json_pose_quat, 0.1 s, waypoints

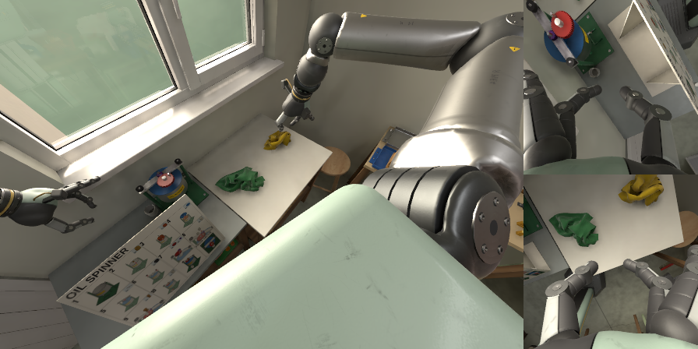R 500 -404 392, 25 0 -97, -1 -100 0, 37, tips 0 -28 145, 23 102 129, 0 26 146, -23 102 129. L 556 293 345, 5 -34 -94, -92 36 -18, 26, tips 0 23 145, 23 -101 131, 0 -21 146, -23 -103 129. Base. Camera 114 -39 845, 46 -30 -84, -54 -84 0
{"right": {"position": [0.500, -0.404, 0.392], "rotation": [0.002, 0.992, -0.006, 0.128], "gripper": 0.037, "thumb": [0.000, -0.028, 0.145], "index": [0.023, 0.102, 0.129], "middle": [0.000, 0.026, 0.146], "ring": [-0.023, 0.102, 0.129]}, "left": {"position": [0.556, 0.293, 0.345], "rotation": [0.074, 0.545, -0.820, 0.157], "gripper": 0.026, "thumb": [0.000, 0.023, 0.145], "index": [0.023, -0.101, 0.131], "middle": [0.000, -0.021, 0.146], "ring": [-0.023, -0.103, 0.129]}, "base": [0.000, 0.000, 0.000]}

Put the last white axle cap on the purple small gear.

{"right": {"rotation": [0.003, 0.992, -0.013, 0.126], "thumb": [0.000, -0.029, 0.144], "middle": [0.000, 0.027, 0.146], "ring": [-0.023, 0.102, 0.130]}, "left": {"gripper": 0.027, "index": [0.023, -0.103, 0.129], "middle": [0.000, -0.020, 0.146], "ring": [-0.023, -0.103, 0.128]}, "base": [0.002, 0.001, 0.206]}
